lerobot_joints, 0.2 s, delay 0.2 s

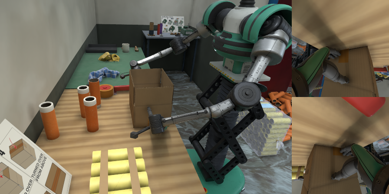R joints 40 33 -48 51 107 -89 102, 457 -142 69, -1 100 -2, -48 -2 -88, 84, tips 15 -3 125, 21 98 126, 3 93 125, -13 99 122, -28 99 105. L joints 35 31 -38 55 100 -91 105, 454 137 71, 1 -100 -1, 47 0 88, 88, tips 14 5 124, 21 -97 126, 4 -100 125, -12 -99 122, -27 -96 106. Torso joints 364. Base. Camera 641 912 599, -16 -87 -47, -99 17 4
{"right_j1.pos": 39.9, "right_j2.pos": 32.7, "right_j3.pos": -47.9, "right_j4.pos": 51.4, "right_j5.pos": 107.5, "right_j6.pos": -88.7, "right_j7.pos": 102.2, "right_grip.pos": 87, "right_thumb_x.pos": 15.1, "right_thumb_y.pos": -3.2, "right_thumb_z.pos": 124.8, "right_index_x.pos": 20.6, "right_index_y.pos": 97.5, "right_index_z.pos": 125.8, "right_middle_x.pos": 2.8, "right_middle_y.pos": 93.4, "right_middle_z.pos": 124.8, "right_ring_x.pos": -12.8, "right_ring_y.pos": 99.2, "right_ring_z.pos": 121.9, "right_little_x.pos": -27.8, "right_little_y.pos": 98.8, "right_little_z.pos": 105.3, "left_j1.pos": 34.5, "left_j2.pos": 30.7, "left_j3.pos": -37.6, "left_j4.pos": 54.9, "left_j5.pos": 100.4, "left_j6.pos": -90.5, "left_j7.pos": 104.7, "left_grip.pos": 92, "left_thumb_x.pos": 14.0, "left_thumb_y.pos": 4.8, "left_thumb_z.pos": 124.2, "left_index_x.pos": 21.1, "left_index_y.pos": -97.0, "left_index_z.pos": 125.6, "left_middle_x.pos": 4.3, "left_middle_y.pos": -99.6, "left_middle_z.pos": 124.9, "left_ring_x.pos": -12.3, "left_ring_y.pos": -98.9, "left_ring_z.pos": 121.9, "left_little_x.pos": -27.2, "left_little_y.pos": -96.1, "left_little_z.pos": 106.4, "t1.pos": 363.7, "forward.pos": 0.0, "left.pos": 0.0, "turn_left.pos": 0.0}

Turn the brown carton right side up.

{"right_j1.pos": 37.8, "right_j2.pos": 36.1, "right_j3.pos": -46.0, "right_j4.pos": 58.1, "right_j5.pos": 108.3, "right_j6.pos": -86.7, "right_j7.pos": 102.8, "right_grip.pos": 89, "right_thumb_x.pos": 15.4, "right_thumb_y.pos": -3.7, "right_thumb_z.pos": 125.3, "right_index_x.pos": 20.5, "right_index_y.pos": 97.6, "right_index_z.pos": 125.8, "right_middle_x.pos": 3.8, "right_middle_y.pos": 96.8, "right_middle_z.pos": 125.1, "right_ring_x.pos": -12.8, "right_ring_y.pos": 99.3, "right_ring_z.pos": 121.9, "right_little_x.pos": -27.3, "right_little_y.pos": 98.7, "right_little_z.pos": 105.0, "left_j1.pos": 31.9, "left_j2.pos": 33.7, "left_j3.pos": -35.7, "left_j4.pos": 62.4, "left_j5.pos": 101.3, "left_j6.pos": -88.9, "left_j7.pos": 106.3, "left_grip.pos": 90, "left_thumb_x.pos": 15.4, "left_thumb_y.pos": 3.0, "left_thumb_z.pos": 124.9, "left_index_x.pos": 21.1, "left_index_y.pos": -98.0, "left_index_z.pos": 125.6, "left_middle_x.pos": 4.2, "left_middle_y.pos": -97.5, "left_middle_z.pos": 125.5, "left_ring_x.pos": -12.2, "left_ring_y.pos": -98.8, "left_ring_z.pos": 121.1, "left_little_x.pos": -27.8, "left_little_y.pos": -98.6, "left_little_z.pos": 104.8, "t1.pos": 363.6, "forward.pos": 0.0, "left.pos": -0.1, "turn_left.pos": 0.0}
